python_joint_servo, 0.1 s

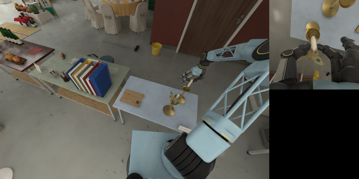R joints 46 52 33 90 -32 49 -88, 730 -303 357, 0 3 -100, 6 100 3, 15, tips 0 -22 175, 30 94 176, 0 17 177, -30 95 176. Torso joints 731. Base. Camera 13 208 1133, 59 4 -81, 7 -100 0
arm.servo_j([0.811, 0.901, 0.569, 1.575, -0.561, 0.849, -1.540])
arm.gripper.move(0.015)
arm.move_thumb(0.000, -0.022, 0.175)
arm.move_index(0.030, 0.094, 0.176)
arm.move_middle(0.000, 0.017, 0.177)
arm.move_ring(-0.030, 0.095, 0.176)
torso.move(0.731)
base.move(0.000, 0.000, 0.000)

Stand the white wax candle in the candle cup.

arm.servo_j([0.808, 0.907, 0.567, 1.571, -0.563, 0.846, -1.539])
arm.gripper.move(0.000)
arm.move_thumb(0.000, -0.005, 0.168)
arm.move_middle(0.000, -0.009, 0.165)
arm.move_ring(-0.030, 0.095, 0.177)
